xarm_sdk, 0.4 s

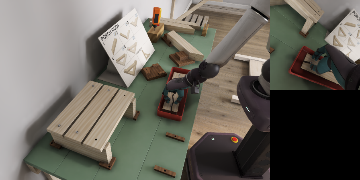R 465 17 57, 0 0 -100, 94 -34 0, 20, tips 15 29 124, 23 64 126, 6 64 125, -10 40 66, -21 39 60. Base. Camera 608 679 721, 3 -74 -67, -100 -5 0
arm.set_servo_cartesian([464.7, 17.0, 57.1, -179.9, 0.2, 70.0])
arm.set_gripper_position(180)
arm.move_thumb(14.7, 28.9, 124.2)
arm.move_index(23.4, 64.2, 125.6)
arm.move_middle(6.4, 64.2, 125.5)
arm.move_ring(-9.7, 40.3, 66.0)
arm.move_little(-21.3, 39.0, 59.7)
base.move(0.0, 0.0, 0.0)

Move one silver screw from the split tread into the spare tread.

arm.set_servo_cartesian([464.4, 17.2, 35.4, -179.9, 0.2, 70.0])
arm.move_thumb(14.9, 29.4, 124.1)
arm.move_index(23.5, 63.7, 125.7)
arm.move_middle(6.1, 63.8, 125.2)
arm.move_ring(-10.1, 40.2, 65.7)
arm.move_little(-21.5, 38.9, 59.0)
